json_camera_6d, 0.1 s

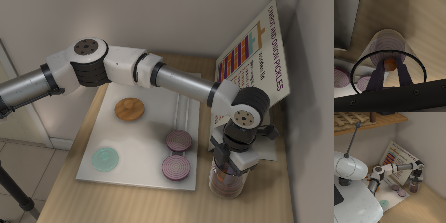R 141 151 732, -8 71 70, 48 65 -59, 26. Base. Camera 717, -1 -66 -75
{"arm": {"position": [0.141, 0.151, 0.732], "rotation": [0.874, -0.287, 0.392, 0.478, 0.647, -0.594], "gripper": 0.026}, "base": [0.000, 0.000, 0.000]}

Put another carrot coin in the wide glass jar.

{"arm": {"position": [0.140, 0.155, 0.736], "rotation": [0.874, -0.288, 0.391, 0.478, 0.646, -0.595], "gripper": 0.018}, "base": [0.000, 0.000, 0.000]}
